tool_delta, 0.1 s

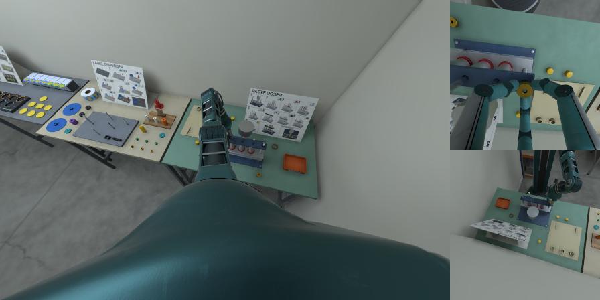R -12 703 491, 0 100 0, -80 0 60, 24, tips 0 -21 152, 18 10 153, -17 10 153. Base. Camera 902, 0 87 49, 100 0 0

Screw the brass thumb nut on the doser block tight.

R502499500499501493501t500500500i501501500m500500500 B500500500
